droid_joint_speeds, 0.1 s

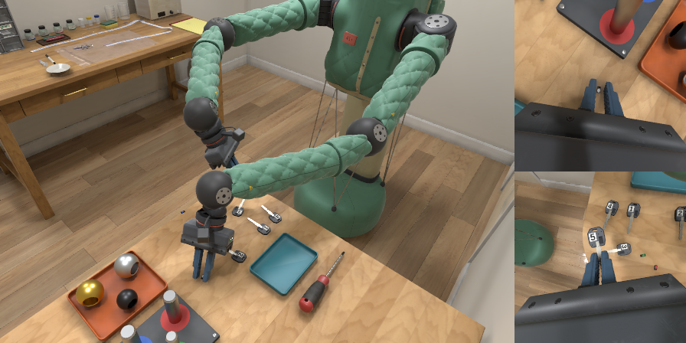R joints 89 11 -93 59 -62 77 -74, 934 127 88, -23 43 -87, 88 47 0, 6. L joints 71 10 -42 37 23 -75 42, 1182 261 17, 45 22 -87, 43 -90 0, 15. Torso joints 564. Camera 1428 660 726, -55 -52 -65, -70 71 3

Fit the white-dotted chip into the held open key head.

[0.00, 0.00, 0.00, 0.00, 0.00, 0.00, 0.00, 1.00, 0.00, 0.01, 0.01, 0.00, 0.02, 0.01, -0.06, 1.00, 0.000]
